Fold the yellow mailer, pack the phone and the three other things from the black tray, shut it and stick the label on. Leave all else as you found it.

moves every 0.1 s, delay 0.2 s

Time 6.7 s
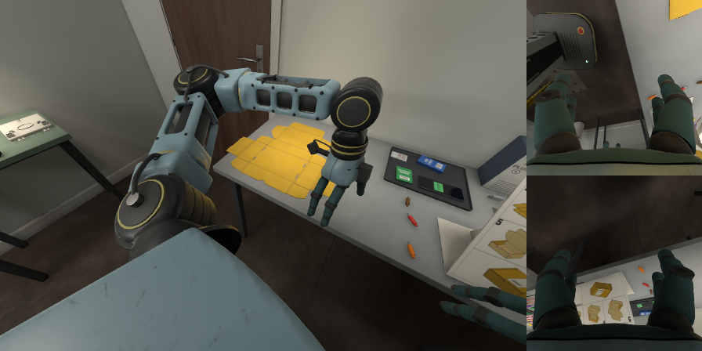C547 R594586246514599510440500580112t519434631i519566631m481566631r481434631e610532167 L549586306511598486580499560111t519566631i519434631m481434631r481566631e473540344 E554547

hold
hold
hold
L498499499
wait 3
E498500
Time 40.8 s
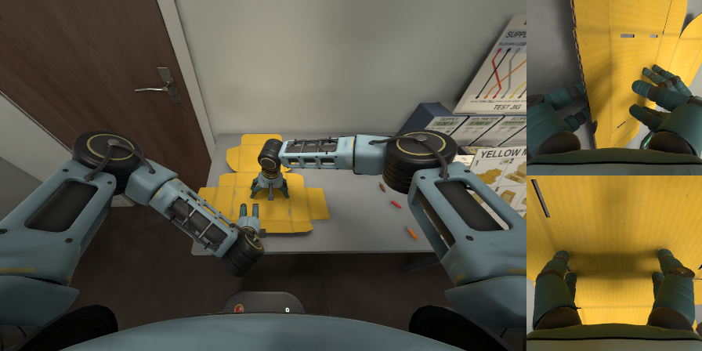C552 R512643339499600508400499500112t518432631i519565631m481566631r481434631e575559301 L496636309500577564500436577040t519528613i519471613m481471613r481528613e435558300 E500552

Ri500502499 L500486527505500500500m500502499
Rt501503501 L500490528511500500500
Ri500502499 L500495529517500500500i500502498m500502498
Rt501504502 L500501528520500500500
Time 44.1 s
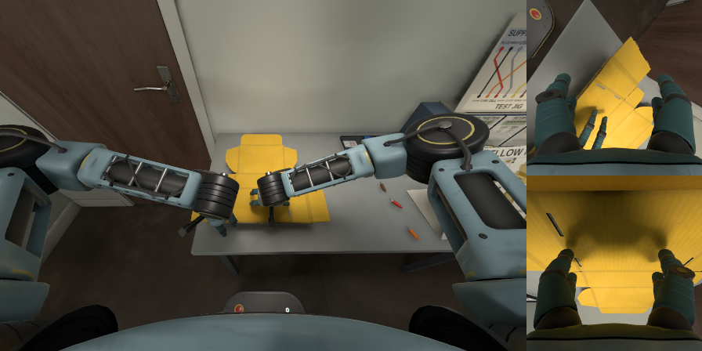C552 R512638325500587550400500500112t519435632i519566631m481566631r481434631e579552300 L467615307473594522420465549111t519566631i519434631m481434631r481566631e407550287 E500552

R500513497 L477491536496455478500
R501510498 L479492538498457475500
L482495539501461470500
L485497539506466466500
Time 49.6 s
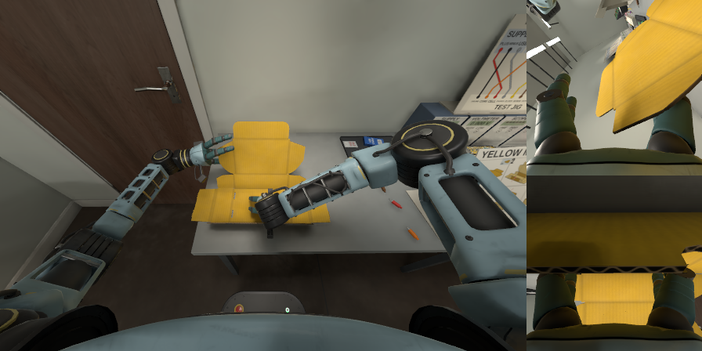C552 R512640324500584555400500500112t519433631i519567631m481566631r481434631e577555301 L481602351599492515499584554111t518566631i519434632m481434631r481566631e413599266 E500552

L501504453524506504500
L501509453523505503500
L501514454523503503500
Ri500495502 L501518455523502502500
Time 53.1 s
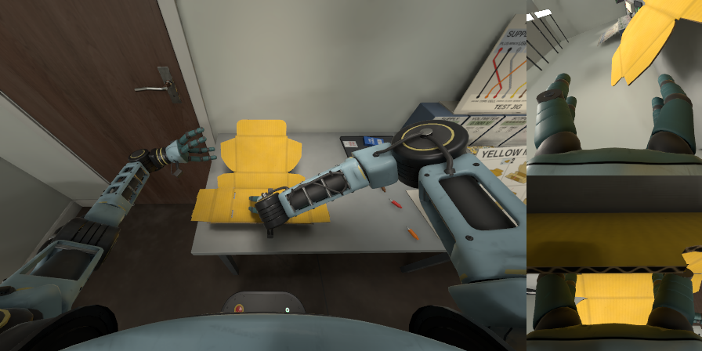C552 R512640324500584555400500500112t519434631i519567631m481566631r481434631e577555301 L457606364596491528500595532111t519566631i519434632m481434631r481566631e414594274 E500552

hold
hold
L490510486494500515500
Ri500490503 L481520471487500530500e452486465
L474528459482500541500e439473457
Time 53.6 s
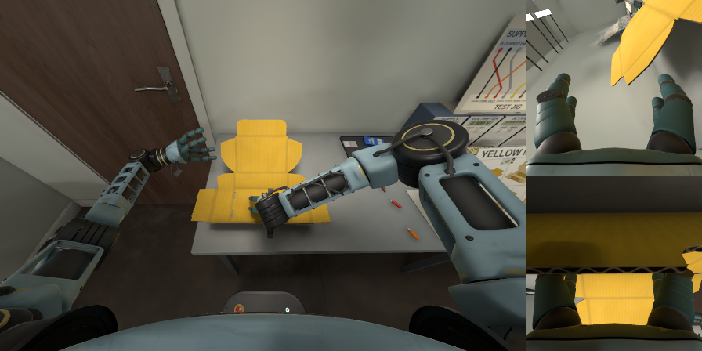C552 R512640324500584555400500500112t519434631i519567631m481566631r481434631e577555301 L457606364596491528500595531111t519566631i519434632m481434631r481566631e413594273 E500552

L472531455480500545500
L473532455480500546500
Ri500490503 L474532458481500546500
Rt504512504 L482528475485501546500
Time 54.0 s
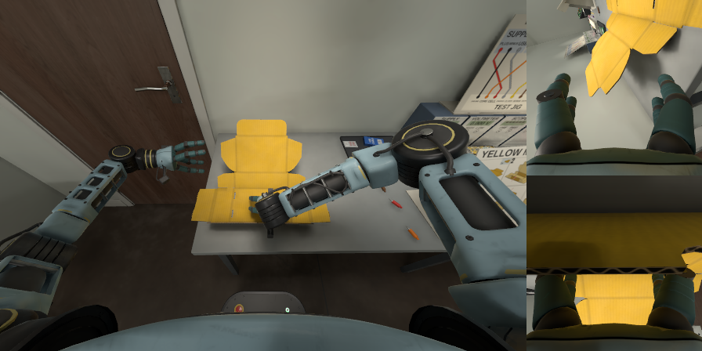C552 R512640324500584555400500500112t519433631i519566631m481566631r481434631e577555301 L448616351588539526457589512111t519566631i519434632m481434631r481566631e394584260 E500552

Ri500489504 L490522495489502546500
L497518511492502546500
L500516518494502546500
L501517524495502545500
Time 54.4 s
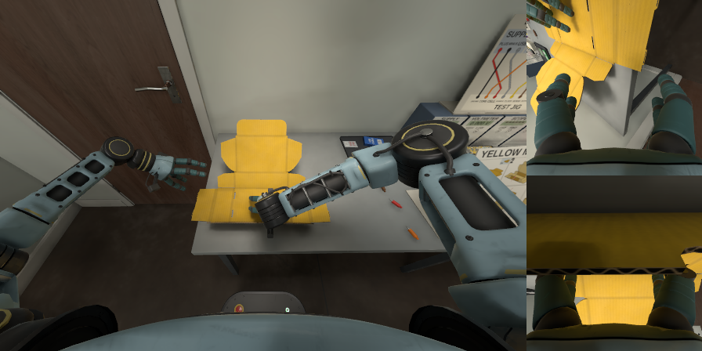C552 R512640324500584555400500500112t519433631i519567631m481566631r481434631e577555301 L442628344551585513414551500111t519566631i519434631m481434631r481566631e392577264 E500552

Rt503513504 L502518531496502542500
L505517538498501531500
L510515541499501518500
L519510532500500508500
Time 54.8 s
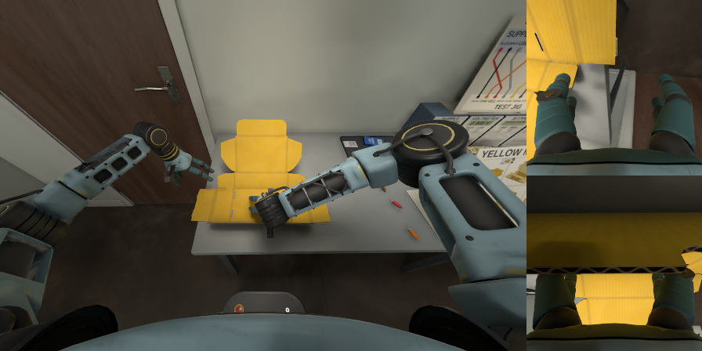C552 R512640324500584555400500500112t519434631i519567631m481566631r481434631e577555301 L441634351511599507401511500111t519566631i519434631m481434631r481566631e405577280 E500552

Ri500488504 L526506518
L525500498
L517496482
L511493472
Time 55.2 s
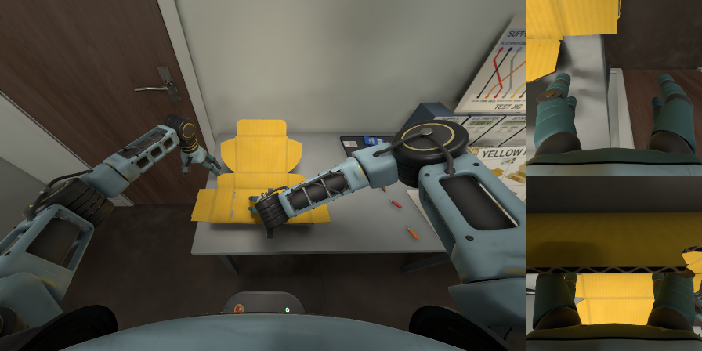C552 R512640324500584555400500500112t519434631i519567631m481566631r481434631e577555301 L448637360500600506400500500111t519566631i519434631m481434631r481566631e416578287 E500552

L509492469e480499487
L512492471i500500499
Ri500487504 L516492473
L518493473
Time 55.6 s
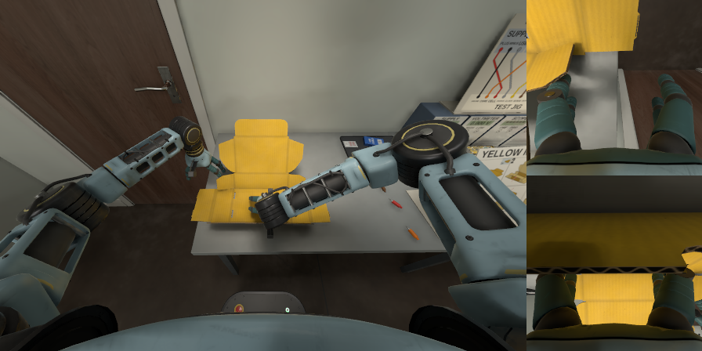C552 R512640324500584555400500500112t519434631i519567631m481566631r481434631e577555301 L451635352500600507400500500111t519566631i519434632m481434631r481566631e410578283 E500552

L518494472i500498499
L517495473
L519495475
L523495481i500497499
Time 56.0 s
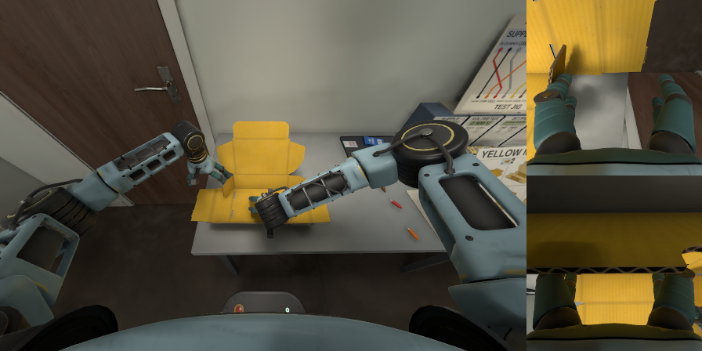C552 R512640324500584555400500500112t519434631i519567631m481566631r481434631e577555301 L457632342500600507400500500111t519566631i519435631m481434631r481566631e407579280 E500552

L526495488
L529500498i500499500
L529504506m500496499
Rt504514504i500486504 L520505507m500495499
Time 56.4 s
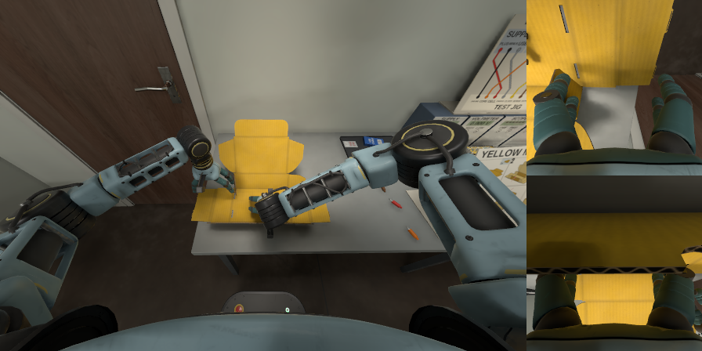C552 R512640324500584555400500500112t519434631i519567631m481566631r481434631e577555301 L465631337500600507400500500111t519566631i519433631m481437632r481566631e409580282 E500552

Li500501500
L503501501m500496499
hold
Ri500486505
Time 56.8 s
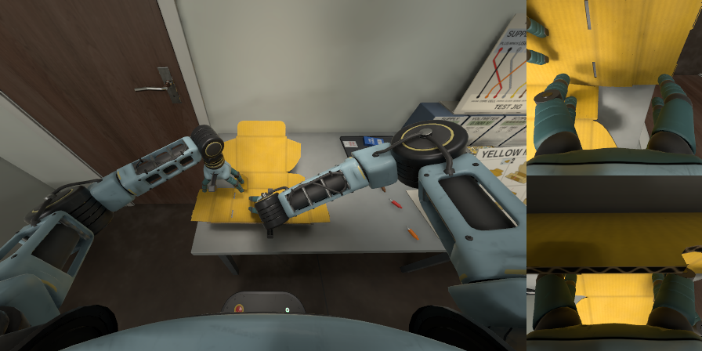C552 R512640324500584555400500500112t519434631i519567631m481566631r481434631e577555301 L470632339500600507400500500111t519566631i519434631m481433631r481566631e413581284 E500552

L498500499m500499499
Ri500485505 L487498495502500500500m500500499
L473496490504500500500m500501499
L462495486506500500500
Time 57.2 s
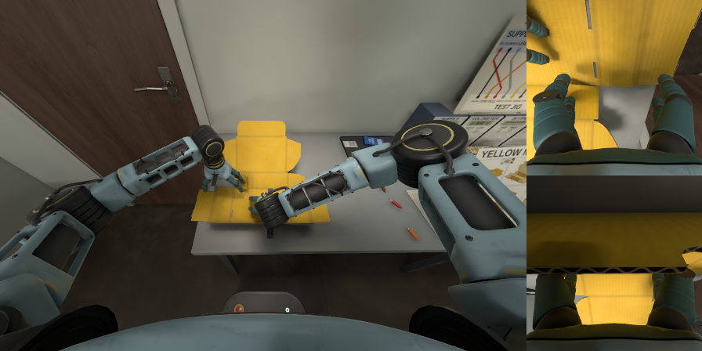C552 R512640324500584555400500500112t519434631i519567631m481566631r481434631e577555301 L469632338500600507400500500111t519566631i519434631m481432630r481566631e412581283 E500552

L459495483505500500500m500501500
L460499471500500500500m500501501
L463503457495500501500
Rt503514504i500484505 L464506447491500501500
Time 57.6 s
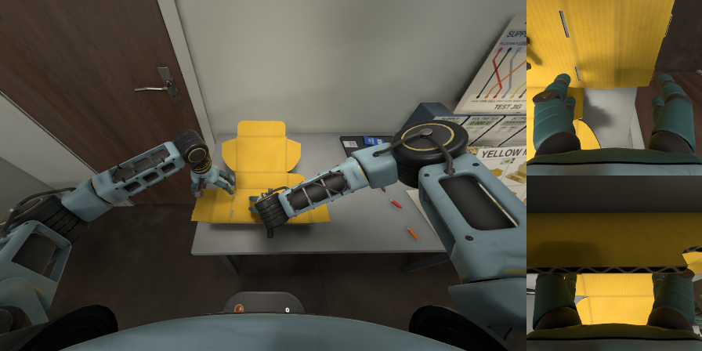C552 R512640324500584555400500500112t519434631i519567631m481566631r481434631e577555301 L456630333500599513400500500111t519566631i519434631m481433630r481566631e400578274 E500552

L466507443490500501500
L470509443490500500500
L476510444491500500500
L488512446
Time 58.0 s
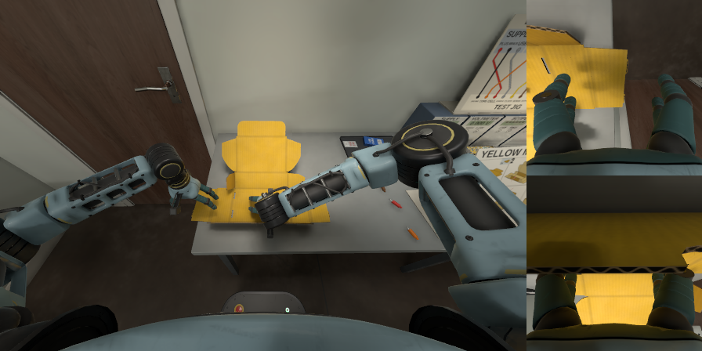C552 R512640324500584555400500500112t519434631i519567631m481566631r481434631e577555301 L446632316500600505400500501111t519566631i519434631m481434631r481566631e389573260 E500552

L500513452496500500500
L516511465
Ri500484504 L525507482
L524501502500500500500
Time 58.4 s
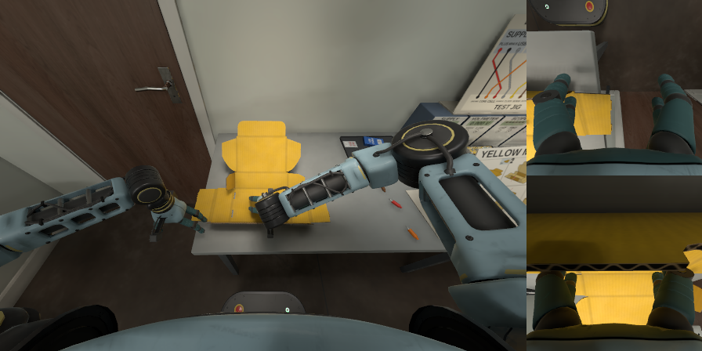C552 R512640325500584555400500500112t519434631i519567631m481566631r481434631e577555301 L442636299500600500400500501111t519566631i519434631m481434631r481566631e384569251 E500552

L517496517502500500500
L511493527504500500500e509507518
Ri500483505 L510491529505500500500
L513491528506500500500
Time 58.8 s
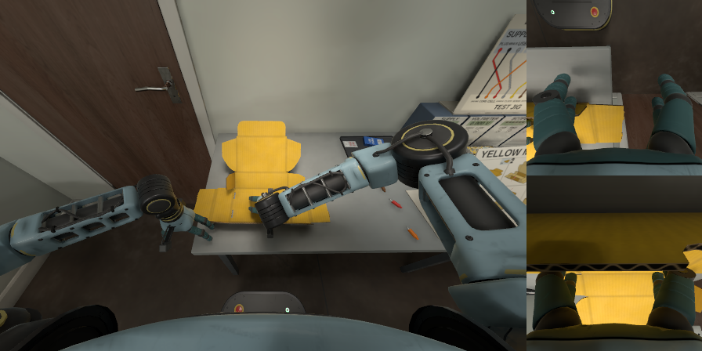C552 R512640324500584555400500500112t519434631i519566631m481566631r481434631e577555301 L450636301500600501400500501111t519566631i519434631m481434631r481566631e388573257 E500552

L517491526507500500500
L519492526507500500500
L519494527507500500500
L519496527506500500500m500498499
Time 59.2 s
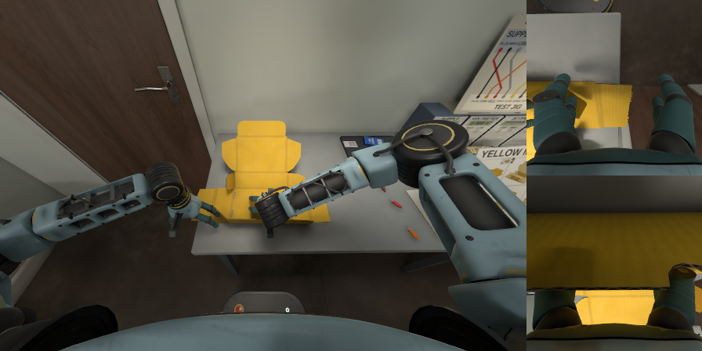C552 R512640324500584555400500500112t519434631i519566631m481566631r481434631e577555301 L454633310500600508400500501111t519566631i519434631m481435632r481566631e392576263 E500552

Rt503515505 L520498524505500500500
L523499519504500499500
L527500512504500499500
Ri500483506 L529501501
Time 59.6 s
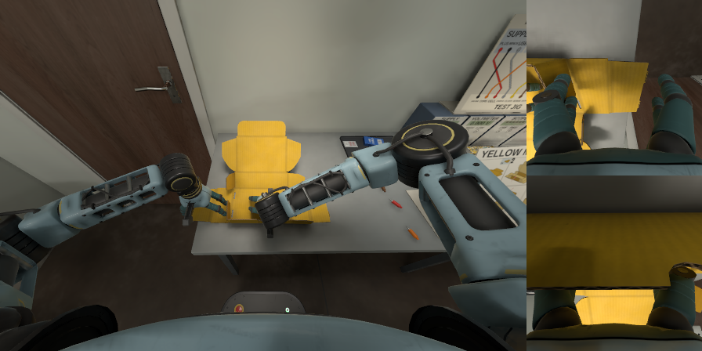C552 R512640324500584555400500500112t519433631i519566631m481566631r481434631e577555301 L461632319500599513400500501111t519566631i519436631m481434631r481566631e397579269 E500552

L528502493i500497499
L519502491m500501500
L510502494i500496499
Ri500482505
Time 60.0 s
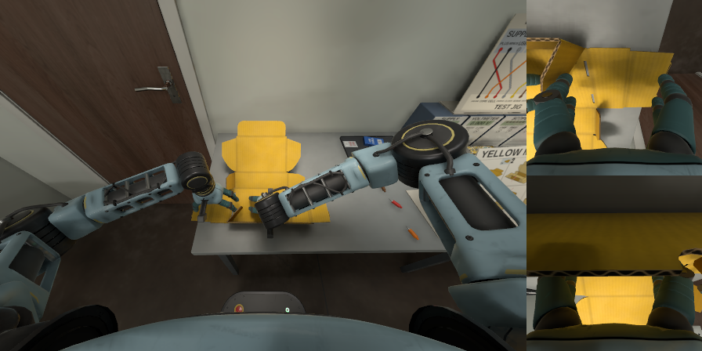C552 R512640324500584555400500500112t518434631i519566631m481566631r481434631e577555301 L469633318500599516400500501111t519566631i519436631m481434631r481566631e402582273 E500552

Rt503515504 Li500497499
Lm500499500
L499499500
L492495501
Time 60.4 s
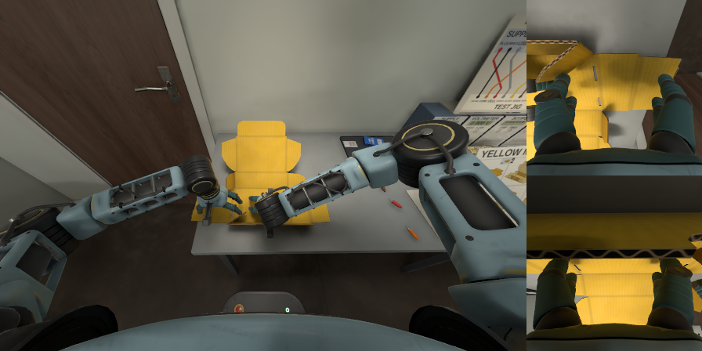C552 R512640324500584555400500500112t518434631i519566631m481566631r481434631e577555301 L470633318500599516400500501111t519566631i519434631m481434631r481566631e403583274 E500552

Ri500482504 L486492502499500500500
L486492502
hold
hold
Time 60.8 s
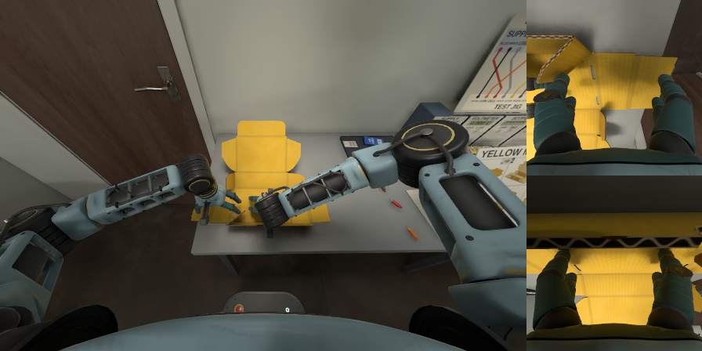C552 R512640324500584555400500500112t518434631i519566631m481566631r481434631e577555301 L467631318501599515400500501111t519566631i519433631m481433631r481566631e400581272 E500552

hold
Li500500501
Rt504516504
L496498500
